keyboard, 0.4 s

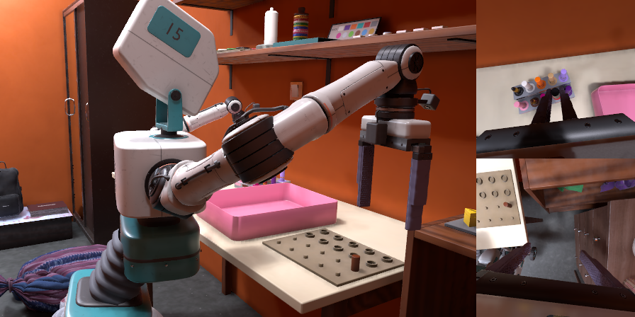R 271 216 721, 0 100 0, 30 0 -95, 128. L 106 291 1752, 48 82 31, 54 -1 -84, 20. Base. Camera 463, 0 17 98, 100 -2 0

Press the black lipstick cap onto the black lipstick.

L> a21 f3 w93 q5 x20
